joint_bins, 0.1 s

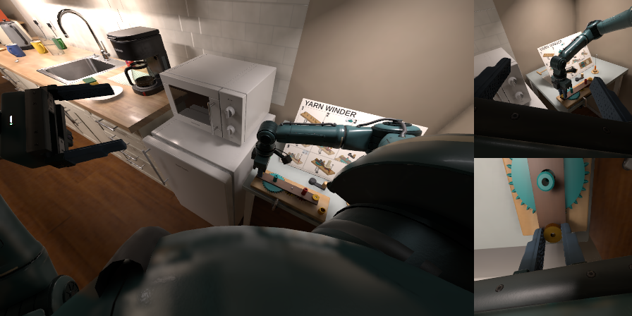R joints 47 61 -69 105 66 -79 3, 402 -310 885, 0 -2 -100, -64 77 -1, 24. L joints 35 10 -1 113 97 -89 126, 413 51 1260, -2 -100 -7, -92 4 -38, 110. Torso joints 494. Base. Head -28 49. Camera 98 -36 1419, 59 -31 -75, -46 -89 0

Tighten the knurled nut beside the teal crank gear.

124 127 133 128 127 126 166 41 128 128 128 128 128 128 128 255 128 128 128 128 128 128
